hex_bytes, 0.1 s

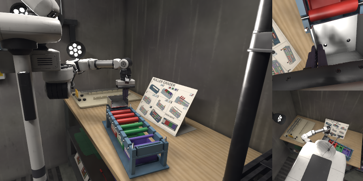R -56 346 1060, 1 100 0, -92 1 -38, 4. Base. Camera 516, 1 27 96, 100 -4 0

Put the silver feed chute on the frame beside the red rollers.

80280E802800800800FED800800800
